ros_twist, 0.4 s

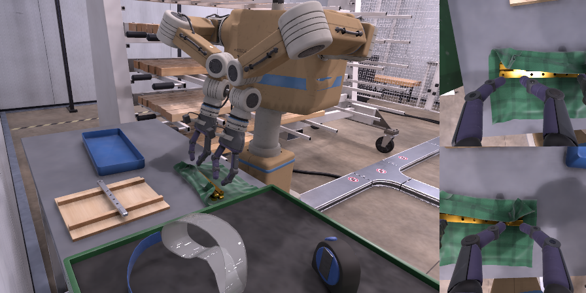R 328 -29 53, 28 -6 -96, -20 -98 0, 24, tips 0 -21 146, 0 20 147. L 359 115 54, 28 -6 -96, -19 -98 0, 24, tips 0 20 146, 0 -20 147. Base. Camera 904 653 459, -66 -66 -37, -72 69 5

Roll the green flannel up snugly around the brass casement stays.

right_twist: {linear: {x: -0.095, y: 0.013, z: 0.015}, angular: {x: 0.09, y: 0.44, z: 0.00}}
right_gripper: {position: 0.038}
right_thumb: {thumb_x: 0.000, thumb_y: -0.014, thumb_z: -0.001}
right_index: {index_x: 0.000, index_y: 0.012, index_z: 0.000}
left_twist: {linear: {x: -0.097, y: 0.022, z: 0.014}, angular: {x: 0.07, y: 0.42, z: 0.02}}
left_gripper: {position: 0.038}
left_thumb: {thumb_x: 0.000, thumb_y: 0.013, thumb_z: 0.000}
left_index: {index_x: 0.000, index_y: -0.015, index_z: 0.000}
cmd_vel: {linear: {x: 0.000, y: 0.000}, angular: {z: 0.000}}
